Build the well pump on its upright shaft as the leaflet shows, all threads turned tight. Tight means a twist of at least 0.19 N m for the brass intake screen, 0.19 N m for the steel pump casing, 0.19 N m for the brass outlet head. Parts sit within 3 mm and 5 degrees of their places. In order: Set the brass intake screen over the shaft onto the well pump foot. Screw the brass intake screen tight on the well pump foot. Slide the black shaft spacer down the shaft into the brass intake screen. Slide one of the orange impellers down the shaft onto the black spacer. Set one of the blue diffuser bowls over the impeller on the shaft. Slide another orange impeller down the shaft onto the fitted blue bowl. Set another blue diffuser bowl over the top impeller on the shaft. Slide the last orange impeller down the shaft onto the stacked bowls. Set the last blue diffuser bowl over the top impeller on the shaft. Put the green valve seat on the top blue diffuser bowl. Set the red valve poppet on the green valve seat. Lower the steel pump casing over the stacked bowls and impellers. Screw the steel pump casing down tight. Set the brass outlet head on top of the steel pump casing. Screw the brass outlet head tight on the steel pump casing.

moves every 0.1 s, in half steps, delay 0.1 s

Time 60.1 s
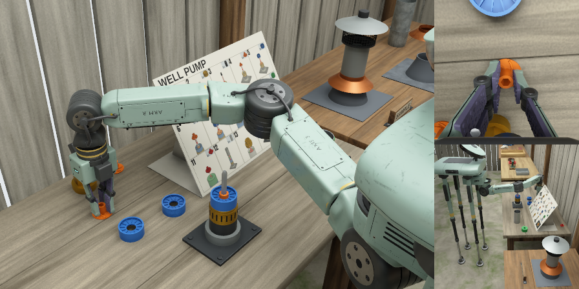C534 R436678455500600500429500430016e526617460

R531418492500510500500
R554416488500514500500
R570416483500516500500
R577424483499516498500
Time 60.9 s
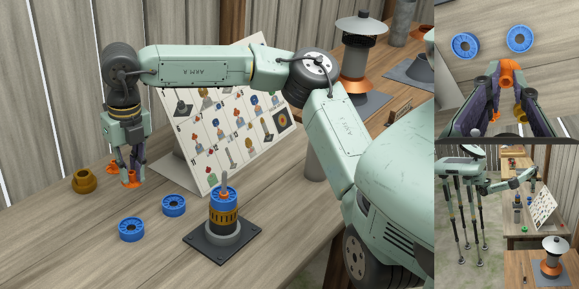C534 R461648449499600501417500445016e551600463

R592442480498516497500
R594442479499518498500
R597446477499518498500
R597450477499518498500
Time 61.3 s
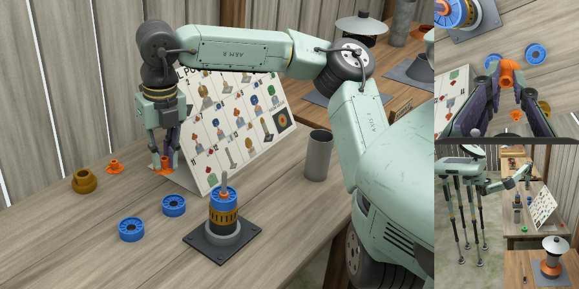C534 R479636445499600501411500455016e568594462

R602460476499518498500
R599474475499516498500
R585494480496512498500
R562508485496508498500
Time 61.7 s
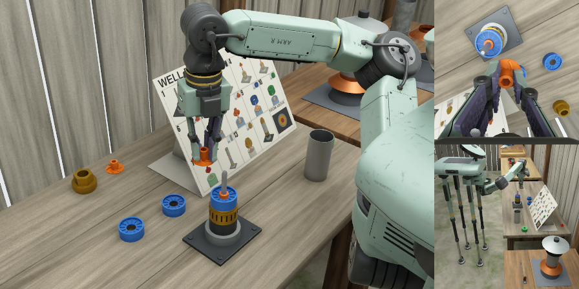C534 R499629440499600501406500466016e586591458

R535516491
R512514497
hold
hold
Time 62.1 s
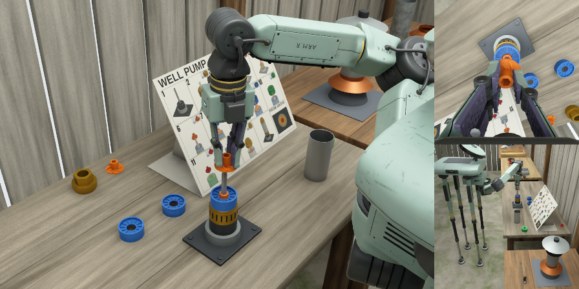C534 R505631438500600500405500468016e591593458

hold
R498512501500502500500e497510507
R496522501500504500500
R496528501
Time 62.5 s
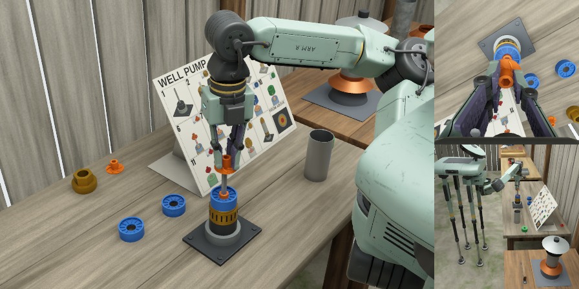C534 R505633438500600500405500469016e590593458

R497526499
R500534500
R500548500
R500562500500500500500
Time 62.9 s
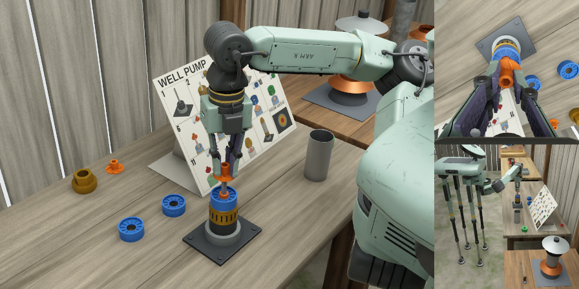C534 R505638438500600500405500470016e591596460

R500566500
R500556500
R501546502
R500540500
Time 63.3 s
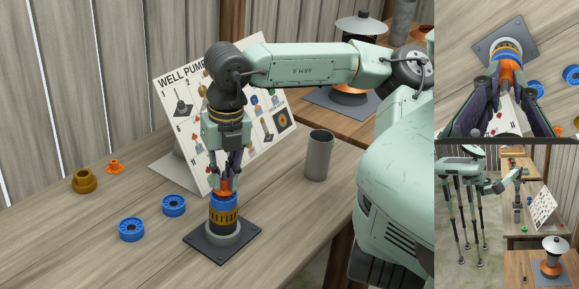C534 R505646438500600500405500470016e591598461

R500536500
R500528500
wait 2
R500514500
R500504500499500498510
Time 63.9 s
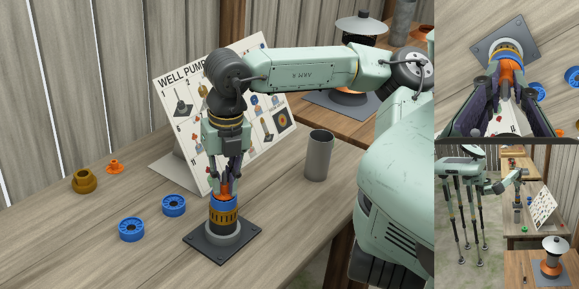C534 R505648438500600500405500470016e591599461

R500502500499500498507
R500502500500500500500
hold
R500498500500500500511
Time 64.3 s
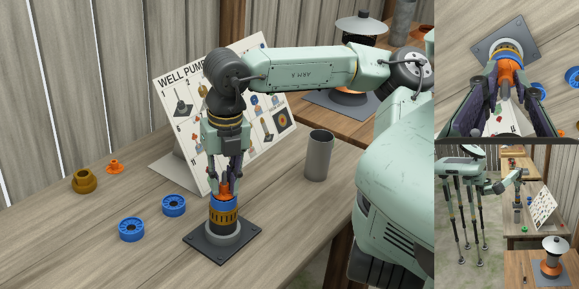C534 R505648438500600500405500470023e591599461

R500476500
R500448500
R498426501500496500500
R492424506500488500500
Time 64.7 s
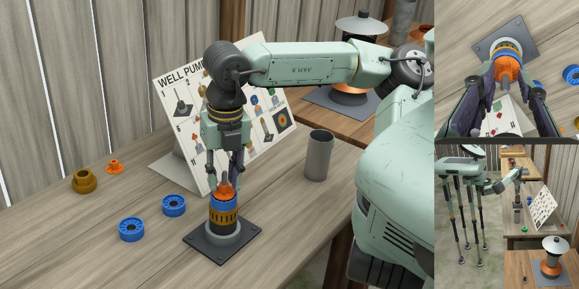C534 R505641438500600500405500470034e591596459

R471442517500466500500e457500511
R448468530500442500539
R428508540500422500500
R424542541500414500500
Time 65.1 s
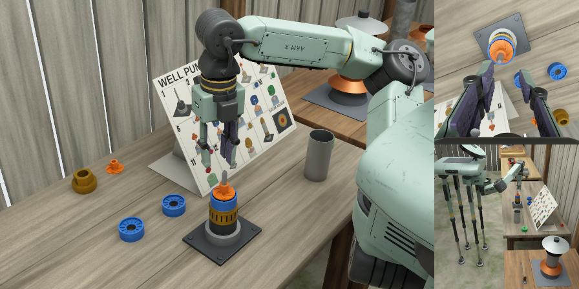C534 R498631442500600500417500444038e579598463

R430570539500410500500e435558529
R441582537500410500500e454544518
R451590535501408502500e470538513
R455596534501408502500e479534512
